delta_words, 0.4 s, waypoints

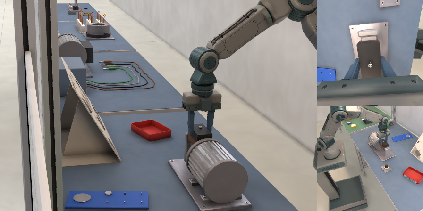R 144 575 1529, 0 100 0, 97 0 25, 48. Base. Camera 1570, 1 31 95, 100 -3 0

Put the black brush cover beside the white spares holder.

R up 9 tipaway 0 close 10 B500500500
